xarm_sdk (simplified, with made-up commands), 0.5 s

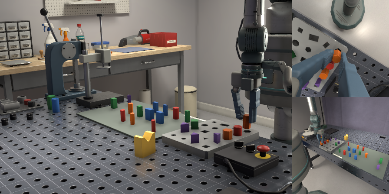R 374 206 69, 0 0 -100, -46 89 0, 21. Base. Camera 1148 1090 425, -41 -88 -24, -90 43 -4
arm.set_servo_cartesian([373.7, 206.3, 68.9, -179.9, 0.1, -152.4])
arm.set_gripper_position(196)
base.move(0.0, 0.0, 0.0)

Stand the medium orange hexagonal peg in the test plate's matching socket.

arm.set_servo_cartesian([372.8, 207.4, 52.7, -179.8, 0.1, -152.4])
arm.set_gripper_position(0)
base.move(-0.1, 0.0, 0.0)
